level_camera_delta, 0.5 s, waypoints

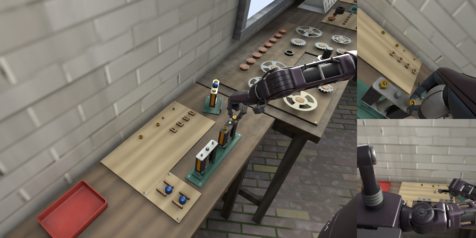R 189 563 585, -1 100 1, -73 -1 68, 2, tips 11 29 105, 15 50 106, 6 38 58, -9 35 52, -18 34 47. Base. Camera 1536, 0 70 71, 100 -1 0

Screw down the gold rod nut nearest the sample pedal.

R500500500500500500507t497496500i502504500m500500499r500500500l500500500 B500500500
